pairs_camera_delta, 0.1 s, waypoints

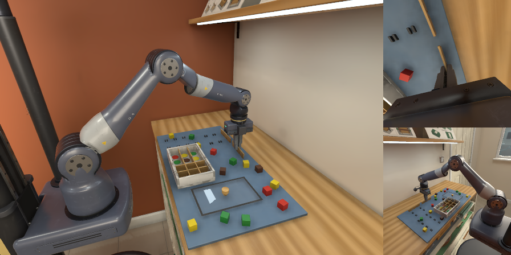R 201 83 925, 6 91 42, 98 -14 17, 3. Base. Camera 509, -5 -91 -42

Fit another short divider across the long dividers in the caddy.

position x=-1 y=-7 z=-4 rotation rx=-0.1 ry=-0.2 rz=+0.4 grip=-3 | base forward=+0 left=+0 turn_left=+0.0
